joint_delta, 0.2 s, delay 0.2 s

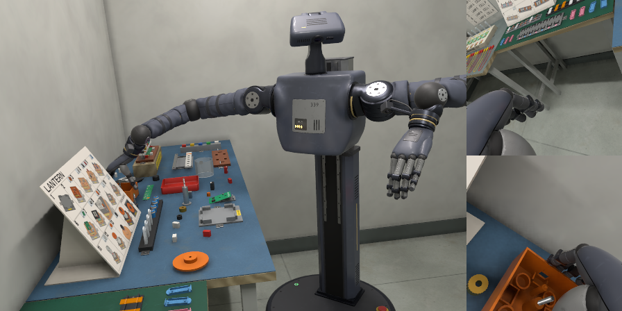R joints 10 83 -17 94 48 -68 70, 478 -616 66, 1 0 -100, 57 -82 0, 96, tips 15 -13 123, 21 104 125, 4 103 125, -13 103 122, -28 96 106. L joints 54 102 -48 127 86 -56 22, 420 390 194, 0 1 -100, -99 17 0, 96, tips 15 12 123, 21 -106 124, 4 -106 125, -13 -107 122, -28 -104 102. Torso joints 637. Base. Camera 1399 632 555, -77 -58 -26, -58 81 -9

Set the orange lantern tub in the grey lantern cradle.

R486656479530679625384491t499542504i500476504m500488501r501497501l500500500 L500501499500501502499500 B500500500
